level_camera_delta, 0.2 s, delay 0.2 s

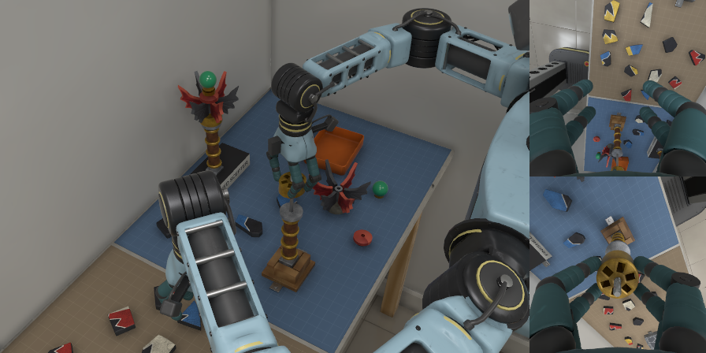R 55 826 867, 0 100 0, 49 0 -87, 36, tips 19 -26 131, 19 26 131, -19 26 131, -19 -26 131. L -86 737 505, 0 100 0, -93 0 36, 56, tips 18 36 131, 19 -36 131, -19 -36 131, -19 36 131. Base. Camera 1107, 0 68 73, 100 0 0

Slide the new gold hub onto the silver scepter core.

R500556500500500500485t500502500i501498500m501496499r501504500 L500500500500500500501t500501500i500499500m500501500r500499500 B500500500
